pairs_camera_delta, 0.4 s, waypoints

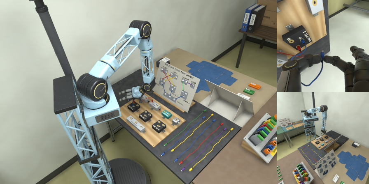R -81 54 1809, -61 39 69, -78 -14 -61, 5, tips 0 -16 158, 30 95 176, 0 12 161, -30 95 176. Camera 1393, -11 -75 -66

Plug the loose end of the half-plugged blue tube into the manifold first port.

position x=+1 y=+49 z=-49 rotation rx=+15.0 ry=-10.1 rz=-20.1 grip=-5 thumb thumb_x=+0 thumb_y=+12 thumb_z=-8 index index_x=+0 index_y=+0 index_z=+0 middle middle_x=+0 middle_y=-21 middle_z=-14 ring ring_x=+0 ring_y=+0 ring_z=+0
